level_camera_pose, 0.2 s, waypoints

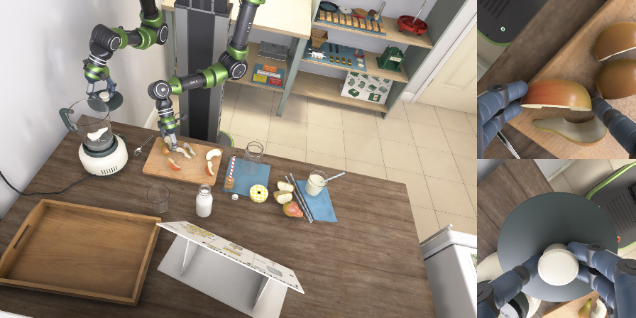R -445 827 934, 0 100 0, 63 0 78, 23, tips 0 -21 144, 12 19 146, -12 20 146. L -179 976 850, 0 100 0, 51 0 -86, 66, tips 0 43 145, 12 -37 147, -12 -43 147. Base. Camera 1010, 10 78 62, 99 -12 0
R389707484500600500563500578023t500500500i500500500m500500500 L455744463500600500551500414066t500500500i500500500m500500500 B500500500

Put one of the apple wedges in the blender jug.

R389707484500600500563500578008t500530487i500475488m500471485 L455744463500600500551500414050t500486498i500511498m500512499
